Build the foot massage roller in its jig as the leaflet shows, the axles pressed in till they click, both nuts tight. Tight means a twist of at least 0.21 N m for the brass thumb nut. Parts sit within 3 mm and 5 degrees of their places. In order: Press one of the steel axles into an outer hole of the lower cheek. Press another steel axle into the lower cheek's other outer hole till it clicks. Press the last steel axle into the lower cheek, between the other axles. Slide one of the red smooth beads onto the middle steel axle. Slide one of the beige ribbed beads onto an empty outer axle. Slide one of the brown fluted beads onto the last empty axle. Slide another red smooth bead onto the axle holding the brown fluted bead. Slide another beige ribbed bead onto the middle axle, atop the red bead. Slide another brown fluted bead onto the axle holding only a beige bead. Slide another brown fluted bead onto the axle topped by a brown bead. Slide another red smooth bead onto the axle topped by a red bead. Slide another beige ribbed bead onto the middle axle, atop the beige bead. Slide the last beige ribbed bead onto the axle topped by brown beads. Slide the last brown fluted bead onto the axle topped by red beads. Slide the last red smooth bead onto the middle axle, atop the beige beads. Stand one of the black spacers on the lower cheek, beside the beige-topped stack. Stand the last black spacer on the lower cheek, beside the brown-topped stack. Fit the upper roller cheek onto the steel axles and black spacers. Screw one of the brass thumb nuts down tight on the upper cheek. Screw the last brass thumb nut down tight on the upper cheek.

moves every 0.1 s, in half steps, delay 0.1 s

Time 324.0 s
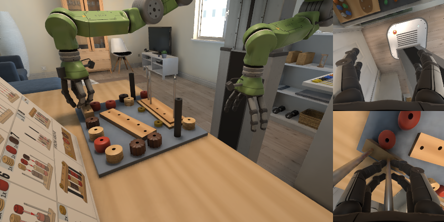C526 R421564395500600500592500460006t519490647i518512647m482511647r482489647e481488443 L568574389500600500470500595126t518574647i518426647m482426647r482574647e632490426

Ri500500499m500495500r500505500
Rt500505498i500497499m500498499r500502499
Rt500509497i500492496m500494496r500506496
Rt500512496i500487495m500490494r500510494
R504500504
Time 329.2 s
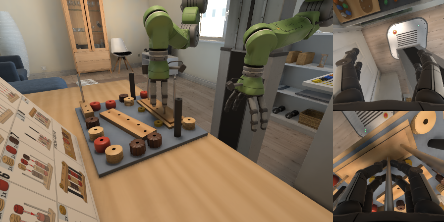C526 R493563394500600500508500400003t519491647i518510646m482506645r482494645e522511464 L568574389500600500470500595126t518574647i518426647m482426647r482574647e632490426

R502506502t500507497i500490496m500493497r500507497
R502500502t500503499i500497499m500498499r500502499
R502494502t500499500i500501500m500501500r500499500
R502486502t500499500i500501500m500501500r500499500
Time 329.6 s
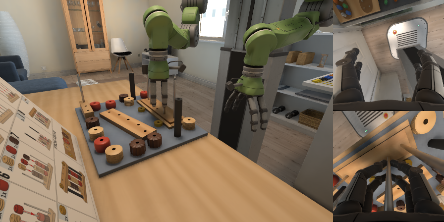C526 R493563394500600500508500400004t518491648i518511647m482506645r482494645e522511464 L568574389500600500470500595126t518574647i518426647m482426647r482574647e632490426

R502456502t500498500i500501500m500502500r500498500
R500426502t500498500i500502500m500502500r500498500
R500406500t500494499i500505499m500506500r500494500
R498396500t500491499i500508499m500510500r500490500
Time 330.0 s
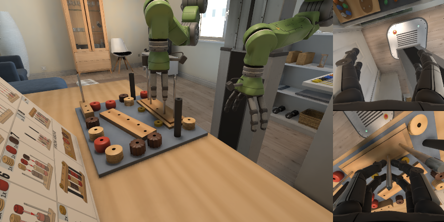C526 R493554394500600500508500400009t518489648i518513647m482508645r482492646e522509463 L568574389500600500470500595126t518574647i518426647m482426647r482574647e632490426

R498394500t500493499i500506500m500509501r500491501
R492398502i500503500
R472418506502494500500m500503501r500497501
R448446509502488500500
